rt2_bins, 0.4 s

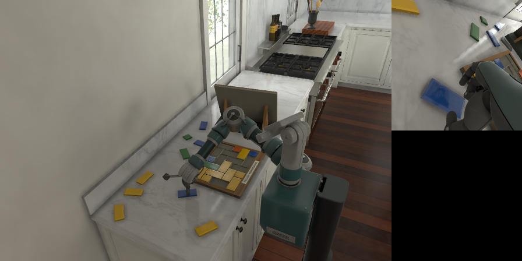R 546 -61 44, 0 0 -100, 59 -81 0, 33, tips 16 14 109, 15 81 111, 6 43 74, -10 40 66, -22 39 59. Base. Camera -98 814 1110, 45 -70 -55, -86 -51 -6

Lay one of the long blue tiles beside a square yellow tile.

0 128 127 122 128 128 128 166 128 128 128 128 128 128 128 128 128 128 128 128 128 128 128 128 128 128
